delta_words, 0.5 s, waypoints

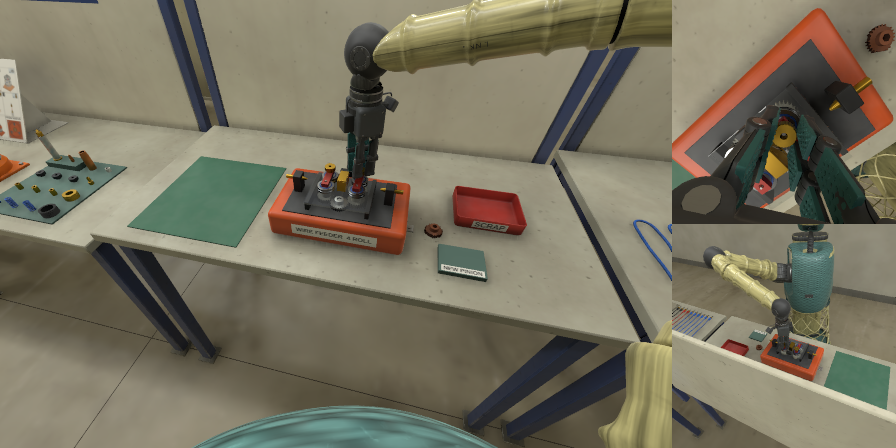R 56 378 581, -1 100 0, 33 0 -94, 21. Base. Head -7 44. Camera 530, 0 70 72, 100 0 0

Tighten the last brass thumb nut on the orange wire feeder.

R right 1 up 1 ccw 6 open 11 B500500500
